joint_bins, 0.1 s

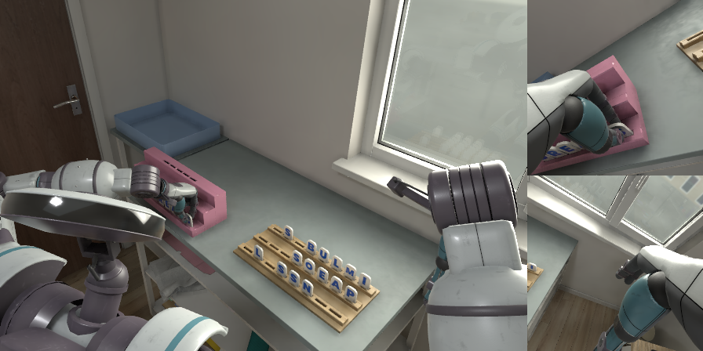R joints 110 107 -20 119 95 -108 43, 379 -579 1248, 1 0 -100, 87 -50 1, 119, tips 21 -14 152, 30 130 154, 6 130 155. L joints 121 63 -82 128 53 -72 62, 697 200 887, 10 0 -99, -98 14 -10, 0, tips 21 -46 153, 25 -71 155, 9 -55 79. Torso joints 279. Camera -183 -473 1738, 77 34 -53, 41 -91 1

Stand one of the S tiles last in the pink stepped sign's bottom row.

128 128 128 128 128 128 128 255 128 128 128 128 128 128 128 128 128 128 128 128 128 128 128 128 9 128 129 128 128 127 128 128 129 130 128
